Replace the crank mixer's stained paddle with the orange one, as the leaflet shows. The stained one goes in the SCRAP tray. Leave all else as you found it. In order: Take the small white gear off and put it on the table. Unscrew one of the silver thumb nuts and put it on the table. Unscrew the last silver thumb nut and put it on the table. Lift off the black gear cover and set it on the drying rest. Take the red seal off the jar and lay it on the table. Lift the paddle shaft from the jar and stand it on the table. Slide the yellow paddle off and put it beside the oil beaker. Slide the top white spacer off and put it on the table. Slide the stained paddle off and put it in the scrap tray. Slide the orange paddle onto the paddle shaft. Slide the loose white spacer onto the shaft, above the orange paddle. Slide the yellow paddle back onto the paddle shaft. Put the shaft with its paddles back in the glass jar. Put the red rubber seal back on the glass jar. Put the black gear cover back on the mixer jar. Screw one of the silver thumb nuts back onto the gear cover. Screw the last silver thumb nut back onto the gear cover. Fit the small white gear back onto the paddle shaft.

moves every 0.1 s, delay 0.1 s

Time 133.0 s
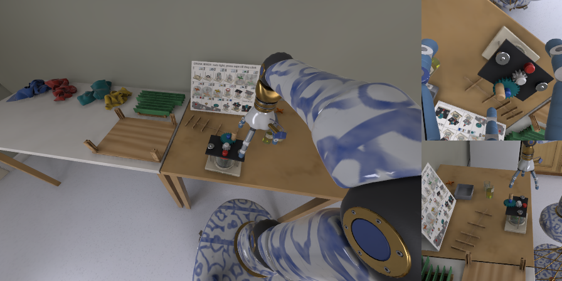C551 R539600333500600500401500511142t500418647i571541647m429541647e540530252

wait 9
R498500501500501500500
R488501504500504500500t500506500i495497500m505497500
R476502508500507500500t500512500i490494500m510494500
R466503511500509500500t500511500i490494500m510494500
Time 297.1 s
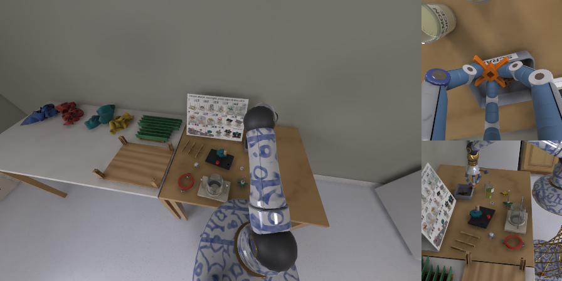C551 R577683388500600500442500582019t500479646i515508645m488508644e539577331

R509500512 B485509500
R510500513 B486508501
R511500513 B487507501
R509500512 B487507500
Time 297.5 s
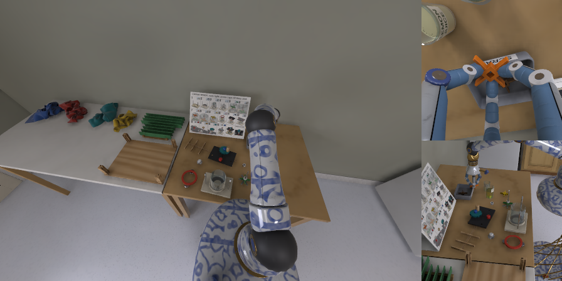C551 R581683392500600500442500582019t500479646i515508645m488508644e541581334

R508500511 B487507500
R508499510 B488507501
R508500510 B489506501
R507500509 B490506500
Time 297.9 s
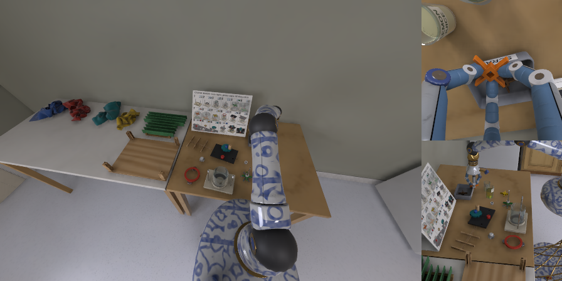C551 R585683398500600500442500582019t500479646i515508645m488508644e546587335

R506500508t500511495m503496498 B492505500
R505500507 B493504500
R505500506 B494503500
R504500504 B495503500
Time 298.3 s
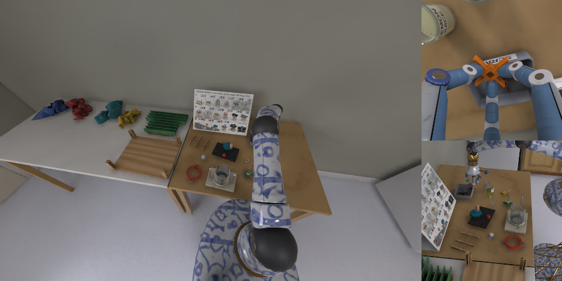C551 R587683401500600500442500582019t500480646i515508645m488507644e548590336

R503499503 B496502500
B497502500
hold
R500500501
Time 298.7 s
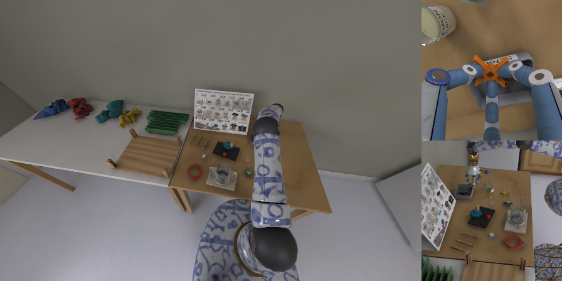C551 R588683402500600500442500582019t500480646i515508645m488507644e549591337

hold
hold
hold
hold
hold
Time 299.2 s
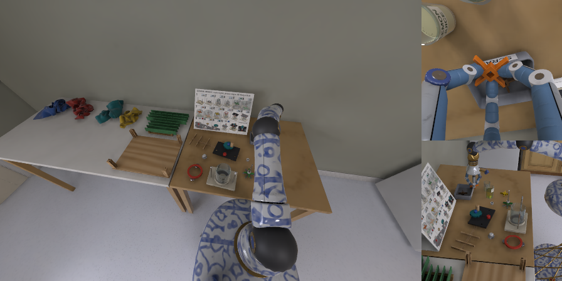C551 R588683402500600500442500582019t500480646i515508645m488507644e549591337

R500499500e500501499
Rm502496499e500503499
Re499504499
Re499504499
Re499505498
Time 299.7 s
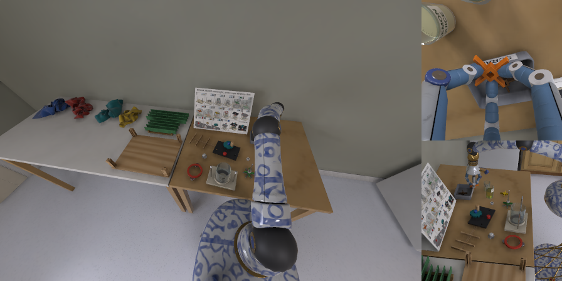C551 R588680402500600500442500582019t500480646i515508645m487507645e549590336

Re499507497
Re499508497
R500498500e500509497
Re500510497
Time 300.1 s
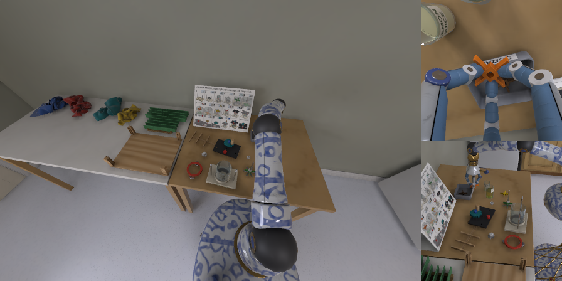C551 R588675402500600500442500582019t500480646i515508645m487507645e549587335

Re500512497
Re500512497
Re500513497
Re501513497
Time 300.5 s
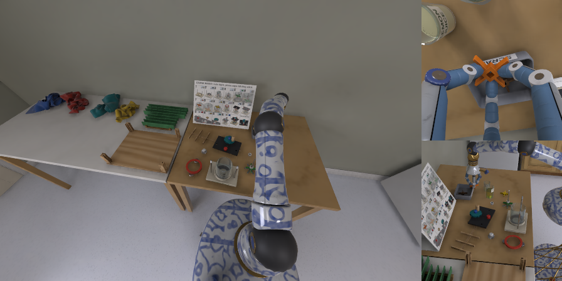C551 R588665402500600500442500582019t500480646i515508645m487507645e548583333

Re501514497
Re501514497
Re501514497
Re502515497
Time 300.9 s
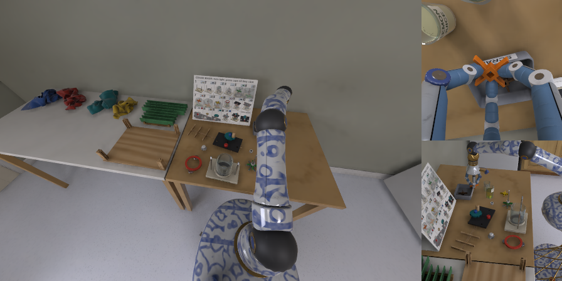C551 R588656402500600500442500582019t500480646i515508645m487507645e549579332

Re502516497
Re502516497
Re503517497
R501501500e503517498
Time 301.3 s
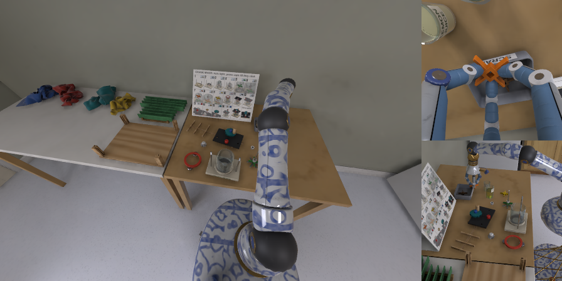C551 R588647402500600500442500582019t500480646i515508645m487507645e549577330

Re503515498
Re502513498
Re502511499
Re502509499
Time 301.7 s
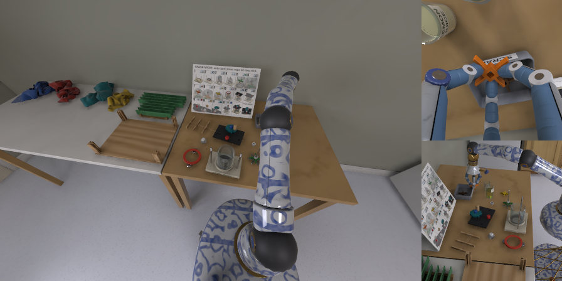C551 R588639402500600500442500582019t500480646i515508645m487507645e550575330

Re502507499
hold
R500501500e500504500
Re500503500
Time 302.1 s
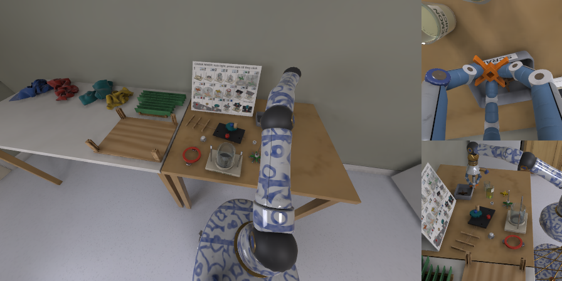C551 R588636402500600500442500582019t500480646i515508645m487507645e551574330

hold
hold
hold
R495487491499504500500
